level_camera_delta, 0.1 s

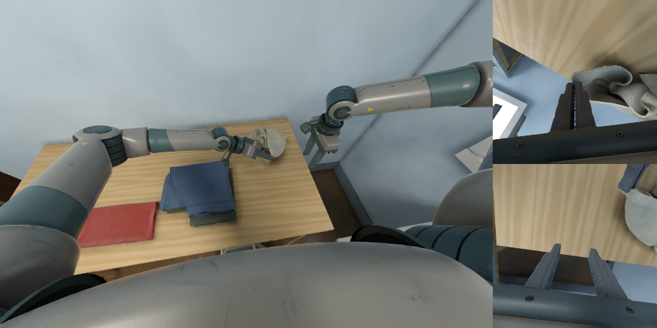R 251 542 369, 0 100 -1, -16 0 99, 50. L 103 624 435, 77 62 13, -51 49 71, 3. Base. Head -9 57. Camera 1524, 0 84 54, 100 0 0

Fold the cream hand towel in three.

R500500500500500500500 L498497469485488499502 B500500500
